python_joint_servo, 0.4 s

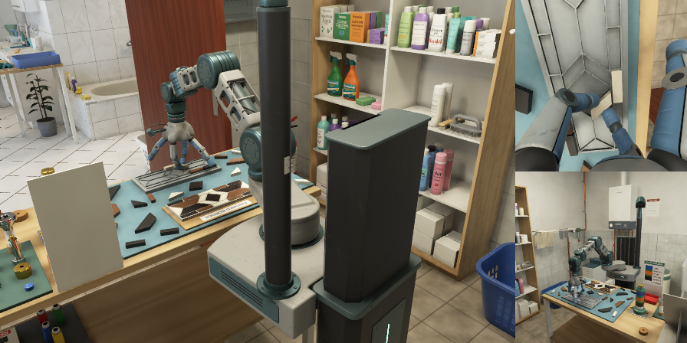R joints 25 -22 42 76 -2 60 55, 688 -88 898, 2 1 -100, 55 -84 0, 13, tips 0 -16 158, 116 0 144, 0 16 158, -116 0 144. Torso joints 586. Base. Camera -563 653 1510, 68 -60 -42, -67 -74 -3
arm.servo_j([0.435, -0.383, 0.741, 1.335, -0.032, 1.041, 0.965])
arm.gripper.move(0.013)
arm.move_thumb(0.000, -0.016, 0.158)
arm.move_index(0.116, 0.000, 0.144)
arm.move_middle(0.000, 0.016, 0.158)
arm.move_ring(-0.116, 0.000, 0.144)
torso.move(0.586)
base.move(0.000, 0.000, 0.000)

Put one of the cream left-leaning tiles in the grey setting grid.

arm.servo_j([0.436, -0.384, 0.746, 1.343, -0.031, 1.027, 0.963])
arm.gripper.move(0.000)
arm.move_thumb(0.000, -0.014, 0.157)
arm.move_middle(0.000, 0.012, 0.156)
